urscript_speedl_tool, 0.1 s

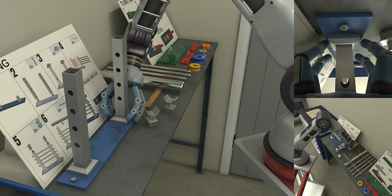R -81 505 839, -21 77 -60, 94 -1 -33, 69, tips 18 -38 147, 18 46 147, -18 36 147, -18 -36 147. Base. Camera 539, 0 47 88, 100 0 0

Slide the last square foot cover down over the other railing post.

speedl(in_tool([0.010, 0.002, -0.084, 0.03, 0.17, -0.02]), a=5)
rq_move(117)
set_thumb([0.000, 0.000, 0.000])
set_index([0.000, -0.038, -0.002])
set_middle([0.000, 0.000, 0.000])
set_ring([0.000, 0.000, 0.000])
set_base([0.000, 0.000, 0.00])
